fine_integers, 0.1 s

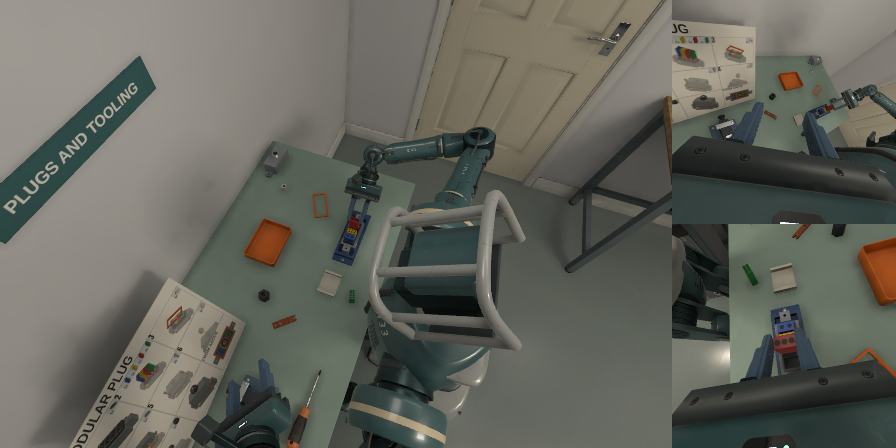R 281 -323 115, 2 71 -71, 100 -3 0, 29. L 323 238 417, 51 -64 -58, -59 -75 31, 55. Base. Camera 162 270 1096, 15 -48 -86, -95 -32 2
28121,-32341,11522,-17866,-17433,-7423,2881,32298,23789,41660,23106,-6059,9851,5487,0,0,0

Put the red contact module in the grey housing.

28204,-32435,11277,-17878,-17434,-7415,0,32288,23766,41650,23104,-6056,9848,5487,-15,-5,-1
